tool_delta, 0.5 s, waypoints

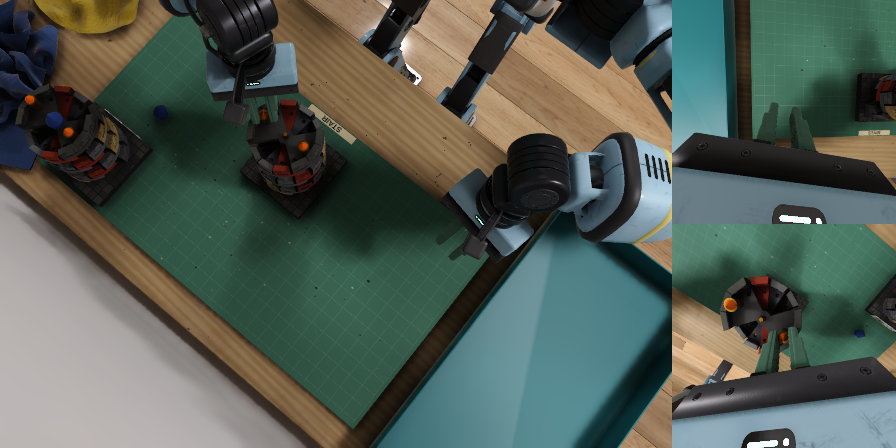R -108 872 320, 3 98 -21, -99 1 -10, 14. L 160 918 138, -34 90 -27, -63 -1 78, 18. Base. Camera 1080, -1 98 18, 100 1 0

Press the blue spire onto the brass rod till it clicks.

R500500500500500500515 L500500500 B500500500
